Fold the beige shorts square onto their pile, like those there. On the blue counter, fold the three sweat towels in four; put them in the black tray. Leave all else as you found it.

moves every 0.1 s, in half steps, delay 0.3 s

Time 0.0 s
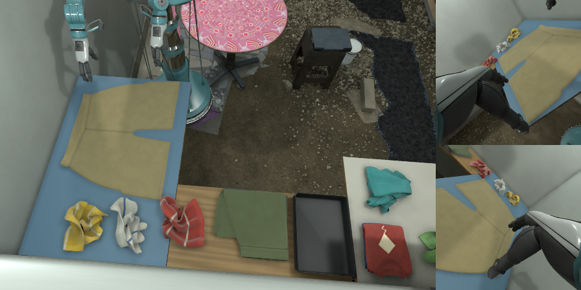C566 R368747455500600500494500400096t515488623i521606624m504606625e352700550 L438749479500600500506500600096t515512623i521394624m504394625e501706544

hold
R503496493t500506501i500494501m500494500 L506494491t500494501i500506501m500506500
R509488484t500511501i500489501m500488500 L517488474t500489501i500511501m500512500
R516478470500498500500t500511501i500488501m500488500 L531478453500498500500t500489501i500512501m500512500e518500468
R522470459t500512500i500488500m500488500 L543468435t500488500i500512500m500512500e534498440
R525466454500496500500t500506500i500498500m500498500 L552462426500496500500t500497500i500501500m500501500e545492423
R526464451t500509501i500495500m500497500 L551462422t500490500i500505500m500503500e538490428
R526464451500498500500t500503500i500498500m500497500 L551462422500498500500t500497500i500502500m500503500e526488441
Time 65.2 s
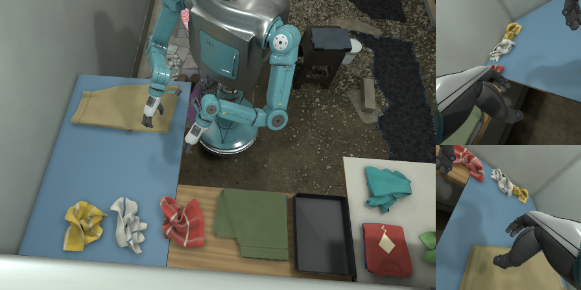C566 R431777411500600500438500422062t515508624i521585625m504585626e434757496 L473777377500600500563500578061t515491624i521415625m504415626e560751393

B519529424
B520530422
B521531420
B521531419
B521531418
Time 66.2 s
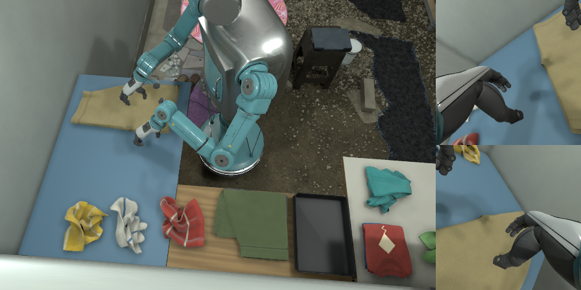C566 R408777438500600500405500468062t515508624i521585625m504585626e458757508 L425777386500600500595500531061t515491624i521415625m504415626e504751352

R500500500 B518527432
B516525436
B514522442
B513520448
B512518454
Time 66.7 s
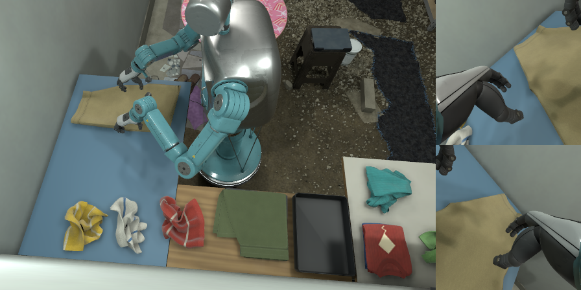C566 R403777455500600500400500497062t515508624i521585625m504585626e471757508 L404777401500600500600500502061t515491624i521415625m504415626e472751345

B510516460
B507513468
B505510475
B504506483
B503503491
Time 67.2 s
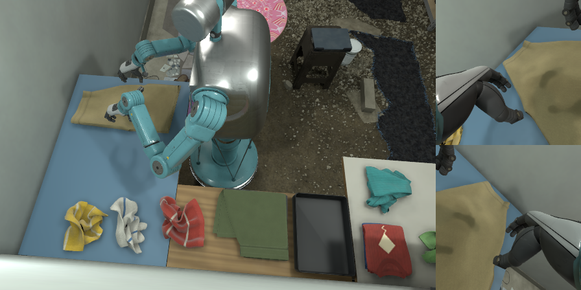C566 R403777464500600500401500512062t515508624i521585625m504585626e478757507 L396777411500600500599500488061t515491624i521415625m504415626e452751346

hold
hold
hold
hold
hold
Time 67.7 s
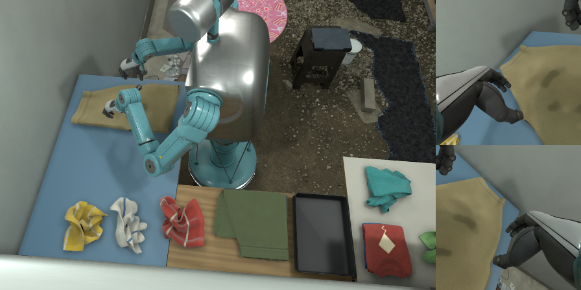C566 R403777467500600500401500515062t515508624i521585625m504585626e479757506 L394777413500600500599500484061t515491624i521415625m504415626e449751346

R502510500 L502510500
R503520497 L504520499
R507532496 L508532498
R509540496 L508540498
R509546496500502500500 L508546498
R507546494 L508546498500502500500
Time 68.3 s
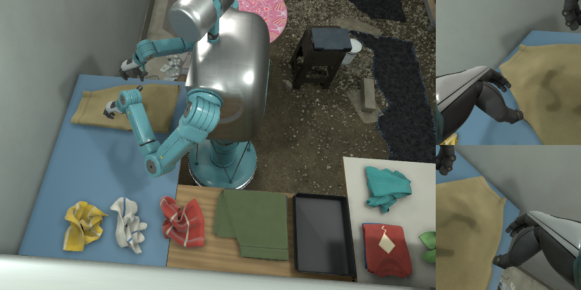C566 R403780466500600500401500515062t515508624i521585625m504585626e481758506 L395780413500600500599500484061t515491624i521415625m504415626e450752346

R507546494 L506546499
R505544497 L504544499
R502536500 L504536499
R500526500 L502526500
R500514500 L500514500
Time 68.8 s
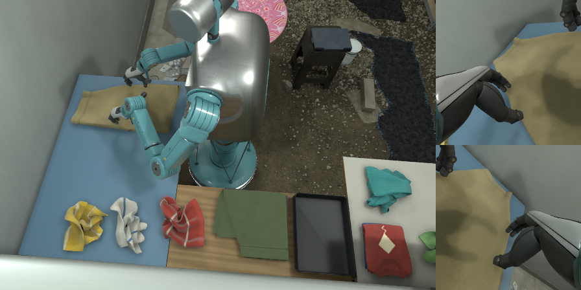C566 R405792465500600500401500516062t515508624i521585625m504585626e487760505 L396792413500600500599500484061t515491624i521415625m504415626e455755344

hold
hold
L500500500
hold
R500502500500502500500 L500502500
